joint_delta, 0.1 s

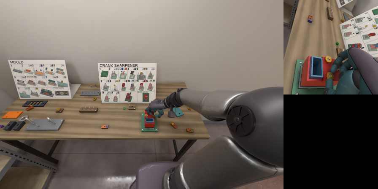R joints 35 6 28 124 49 52 -103, 389 85 870, -3 9 -100, 42 91 6, 6, tips 17 32 107, 18 61 108, 7 45 63, -10 41 56, -22 42 51. Torso joints 528. Base. Head 0 45. Camera 22 154 1417, 71 0 -71, 0 -100 0

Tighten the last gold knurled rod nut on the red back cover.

R484596518400378640359505t499495501i500504500m500499500r501500500l501499501 B500500500
